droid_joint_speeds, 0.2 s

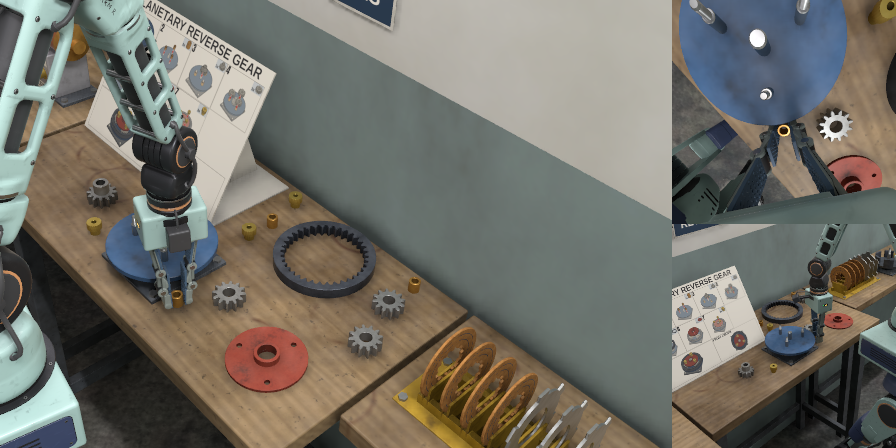R joints -20 24 4 136 -6 20 -50, 330 133 31, 0 0 -100, 98 -19 0, 19. Torso joints 399. Base. Camera -28 -714 934, 48 61 -64, 82 -57 7

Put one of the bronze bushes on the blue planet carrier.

[0.06, -0.30, 0.07, -0.01, 0.07, 0.31, -0.02, 0.93, 0.000, 0.000, 0.000, 0.00]
